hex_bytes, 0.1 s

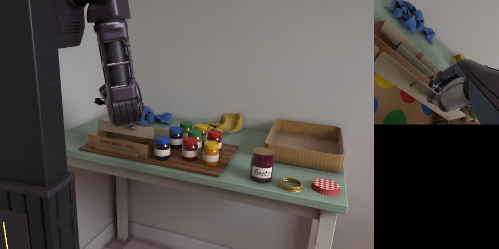R -187 417 1261, 16 98 9, 46 -15 87, 0, tips 13 33 104, 23 42 104, 7 44 105, -8 32 50, -18 33 47. Base. Camera 1315, 1 30 95, 100 -3 0

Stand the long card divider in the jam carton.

8057FE828800800800FFF800800800800800800800800800800800800800800800800800800
